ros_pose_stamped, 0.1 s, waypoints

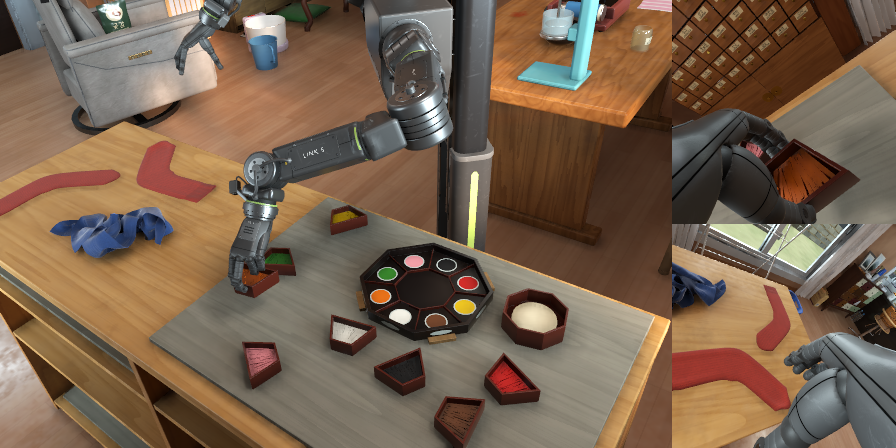R 565 -59 1135, 0 0 -100, 100 0 0, 81, tips 13 -10 103, 18 89 104, 3 90 105, -11 90 102, -24 88 86. L 457 554 951, 1 0 -100, -50 -86 0, 52, tips 13 -8 105, 20 -73 106, 5 -73 105, -8 -33 50, -18 -34 45. Base. Camera 312 1418 1681, -3 -80 -59, -99 10 -9
right_pose: {position: {x: 0.5653, y: -0.0594, z: 1.1349}, orientation: {x: -0.707, y: -0.707, z: 0.002, w: 0.000}}
right_gripper: {position: 0.0806}
right_thumb: {thumb_x: 0.0125, thumb_y: -0.0103, thumb_z: 0.1033}
right_index: {index_x: 0.0177, index_y: 0.0890, index_z: 0.1043}
right_middle: {middle_x: 0.0033, middle_y: 0.0896, middle_z: 0.1053}
right_ring: {ring_x: -0.0105, ring_y: 0.0899, ring_z: 0.1022}
right_little: {little_x: -0.0237, little_y: 0.0878, little_z: 0.0858}
left_pose: {position: {x: 0.4573, y: 0.5541, z: 0.9511}, orientation: {x: 0.965, y: -0.261, z: 0.004, w: 0.001}}
left_gripper: {position: 0.0520}
left_thumb: {thumb_x: 0.0128, thumb_y: -0.0079, thumb_z: 0.1045}
left_index: {index_x: 0.0202, index_y: -0.0726, index_z: 0.1056}
left_middle: {middle_x: 0.0055, middle_y: -0.0725, middle_z: 0.1055}
left_ring: {ring_x: -0.0081, ring_y: -0.0335, ring_z: 0.0498}
left_little: {little_x: -0.0177, little_y: -0.0339, little_z: 0.0446}
base: {forward: 0.0000, left: 0.0000, turn_left: 0.000}

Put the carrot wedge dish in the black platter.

right_pose: {position: {x: 0.5652, y: -0.0592, z: 1.1349}, orientation: {x: -0.707, y: -0.707, z: 0.001, w: 0.000}}
left_pose: {position: {x: 0.4155, y: 0.5580, z: 0.9519}, orientation: {x: 0.997, y: -0.078, z: -0.001, w: -0.001}}
left_gripper: {position: 0.0380}
left_thumb: {thumb_x: 0.0137, thumb_y: -0.0253, thumb_z: 0.1027}
left_index: {index_x: 0.0190, index_y: -0.0633, index_z: 0.1053}
left_middle: {middle_x: 0.0052, middle_y: -0.0631, middle_z: 0.1043}
left_ring: {ring_x: -0.0082, ring_y: -0.0340, ring_z: 0.0483}
left_little: {little_x: -0.0178, little_y: -0.0344, little_z: 0.0439}
base: {forward: 0.0007, left: -0.0003, turn_left: -0.001}
